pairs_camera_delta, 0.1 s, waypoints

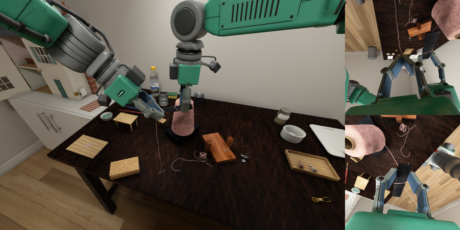R 36 -30 429, -3 81 59, 6 59 -80, 27. L -35 -2 359, 65 58 48, -6 -60 80, 0. Base. Camera 515, 0 -80 -59

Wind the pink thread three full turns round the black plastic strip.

R: position x=+0 y=+1 z=+1 rotation rx=-0.1 ry=+0.6 rz=+0.2 grip=-9 | L: position x=+0 y=+0 z=-1 | base forward=+0 left=+0 turn_left=+0.0
